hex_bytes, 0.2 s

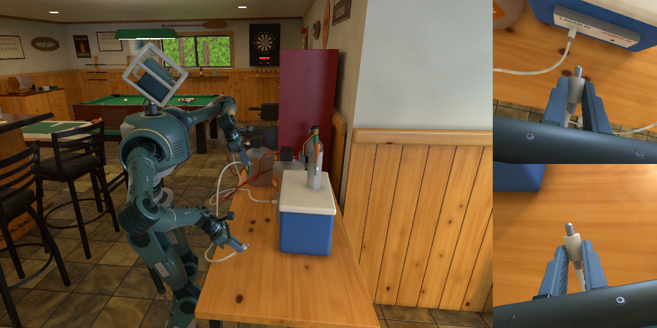R -33 704 958, 68 73 11, 16 0 -99, 17. L -4 484 1295, 43 90 -4, -9 0 -100, 18. Base. Camera 1605, 0 36 93, 100 1 0

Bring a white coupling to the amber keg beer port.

800800800800800800FFB800800800800800800FFF78A986866
